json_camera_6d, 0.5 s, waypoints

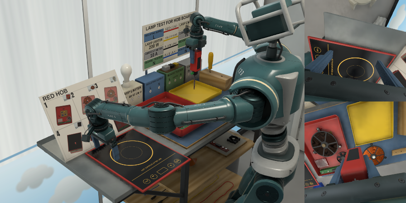R 221 -214 1940, 1 88 47, 70 -34 63, 42. L -180 195 1496, 12 81 57, -71 -33 62, 110. Base. Camera 986, 0 -89 -46
{"right": {"position": [0.221, -0.214, 1.940], "rotation": [-0.716, -0.315, 0.622, 0.697, -0.343, 0.629], "gripper": 0.042}, "left": {"position": [-0.180, 0.195, 1.496], "rotation": [-0.693, 0.482, -0.536, -0.710, -0.328, 0.622], "gripper": 0.110}, "base": [0.000, 0.000, 0.000]}

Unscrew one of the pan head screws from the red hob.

{"right": {"position": [0.163, -0.162, 1.884], "rotation": [-0.717, -0.315, 0.622, 0.697, -0.338, 0.632], "gripper": 0.032}, "left": {"position": [-0.180, 0.195, 1.496], "rotation": [-0.690, 0.481, -0.541, -0.713, -0.322, 0.623], "gripper": 0.110}, "base": [0.000, 0.000, 0.000]}
